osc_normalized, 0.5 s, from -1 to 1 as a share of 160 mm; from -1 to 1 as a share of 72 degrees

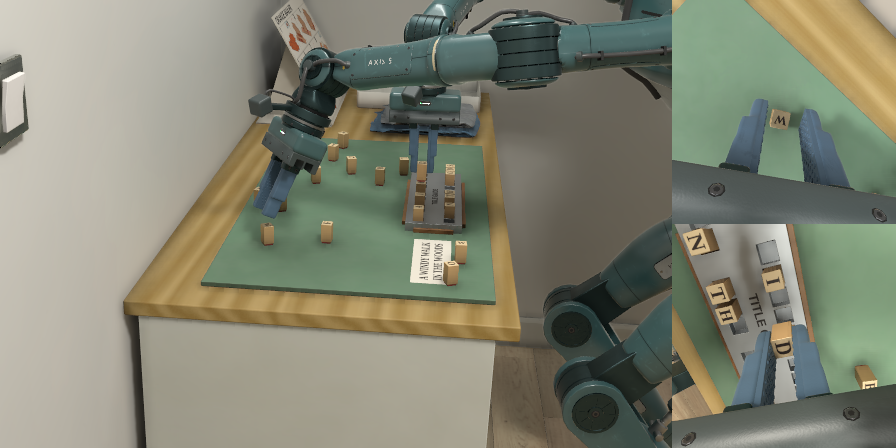R 462 65 78, 0 1 -100, 100 0 0, 15. L 680 268 69, 38 22 -90, 50 -86 0, 27. Base. Camera 434 1583 562, 10 -93 -36, -99 -12 2

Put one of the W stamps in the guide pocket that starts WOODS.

[0.005, -0.001, -0.159, 0.000, 0.000, 0.000, 0.80, 0.000, 0.000, -0.061, 0.000, 0.000, 0.000, 0.51, 0.000, 0.000, 0.000]
